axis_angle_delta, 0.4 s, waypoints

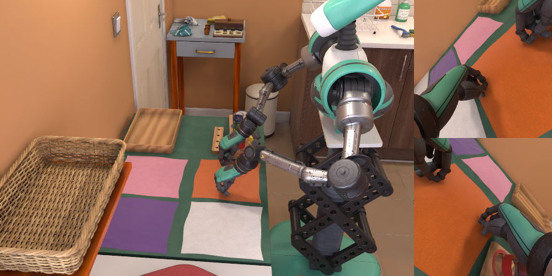R 419 56 795, -2 0 -100, 98 21 -2, 0, tips 16 64 118, 24 66 125, 5 39 119, -10 41 57, -22 41 52. L 418 239 794, -3 0 -100, -98 18 3, 0, tips 18 -56 121, 24 -63 124, 5 -39 120, -10 -43 56, -22 -42 51. Base. Camera 362 1499 1782, 9 -85 -52, -99 -10 1

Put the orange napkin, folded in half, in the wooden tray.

right position: -0.2 0.0 0.4; rotation: 0.10 -0.85 -0.52 0.9; gripper: 4.5; thumb: -0.1 -4.7 0.7; index: 0.0 1.2 0.1; middle: 0.1 3.8 0.6; ring: 0.0 -0.1 0.6; little: 0.0 -0.1 0.6
left position: 0.0 0.0 0.4; rotation: 0.09 -1.00 -0.02 1.2; gripper: 4.4; thumb: -0.2 4.0 0.4; index: 0.0 -1.5 0.1; middle: 0.2 -3.7 0.4; ring: 0.0 0.2 0.9; little: 0.1 0.3 0.8
base: 0.0 0.0 0.0
